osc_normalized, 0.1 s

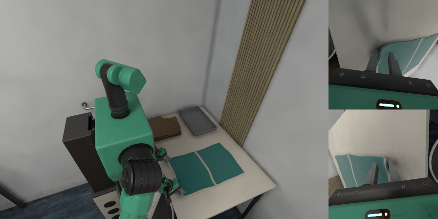R 299 -134 27, 62 -20 -76, -77 -1 -63, 25. L 303 128 27, 63 -13 -77, 77 1 63, 25. Base. Camera 55 -552 1080, 26 75 -62, 94 -34 -2

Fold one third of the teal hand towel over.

[-0.032, -0.003, 0.006, 0.005, 0.012, 0.000, 0.55, -0.032, 0.001, 0.005, -0.003, 0.014, 0.000, 0.55, 0.000, 0.000, 0.000]
